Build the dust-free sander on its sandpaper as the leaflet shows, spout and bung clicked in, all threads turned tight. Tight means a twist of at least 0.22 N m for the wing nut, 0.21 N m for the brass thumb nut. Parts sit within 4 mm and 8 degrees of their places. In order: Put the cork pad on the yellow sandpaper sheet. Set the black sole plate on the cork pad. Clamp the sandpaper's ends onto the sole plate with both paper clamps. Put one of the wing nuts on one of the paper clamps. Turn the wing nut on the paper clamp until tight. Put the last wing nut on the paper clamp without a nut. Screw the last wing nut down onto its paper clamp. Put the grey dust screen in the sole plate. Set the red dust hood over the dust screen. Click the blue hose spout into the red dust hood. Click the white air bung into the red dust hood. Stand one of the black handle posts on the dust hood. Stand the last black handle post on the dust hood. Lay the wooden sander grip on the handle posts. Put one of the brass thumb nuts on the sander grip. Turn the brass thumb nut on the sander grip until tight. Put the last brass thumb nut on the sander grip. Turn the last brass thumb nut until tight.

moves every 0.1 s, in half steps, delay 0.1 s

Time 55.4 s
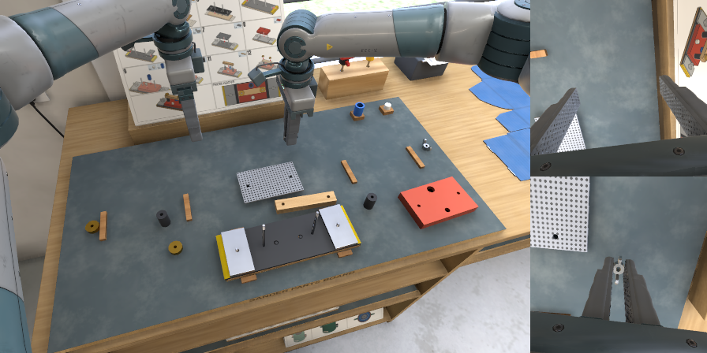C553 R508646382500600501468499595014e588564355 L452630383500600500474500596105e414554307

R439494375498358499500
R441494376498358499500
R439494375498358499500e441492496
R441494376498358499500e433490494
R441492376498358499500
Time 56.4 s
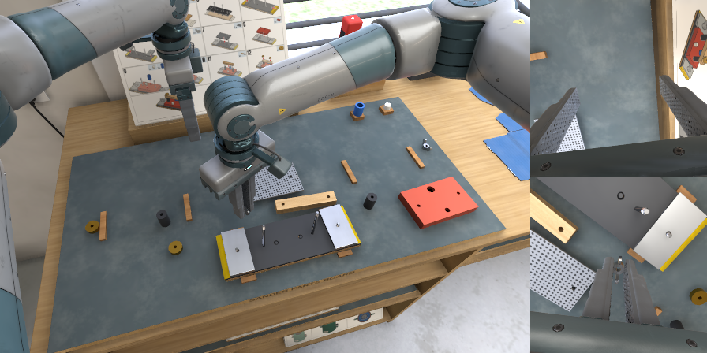C553 R482644330500600500435500424014e562560352 L452630383500600500474500596105e414554307

R465494424500412500500
R476496446499438502500
R485498463499460502500
R493498479499478502500
hold
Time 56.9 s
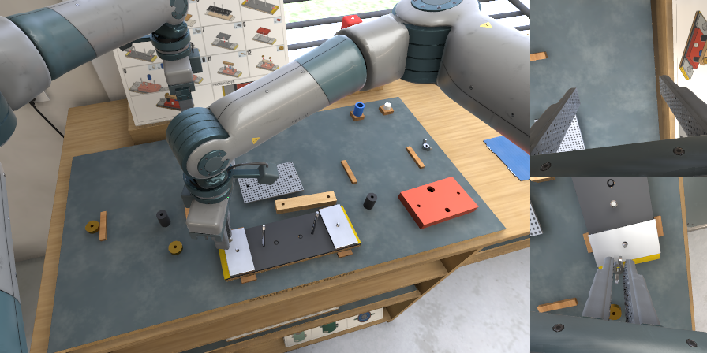C553 R474644314500600500491500400014e550560348 L452630383500600500474500596105e414554307

hold
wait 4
L505496497
hold
hold
hold
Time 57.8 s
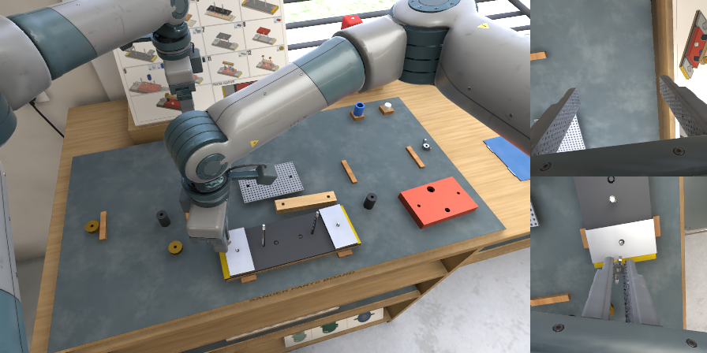C553 R474644313500600500495500400014e549560348 L452630383500600500474500596105e414554307

R511500497
R519502497
R530506496
R536508498
R534508497
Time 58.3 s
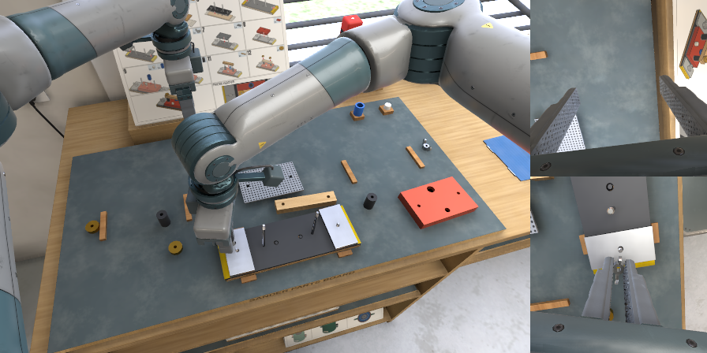C553 R477645313500600500495500400014e551560349 L452630383500600500474500596105e414554307

R526504497501500498500
R515502498
L501498498
R502504499
R502508499
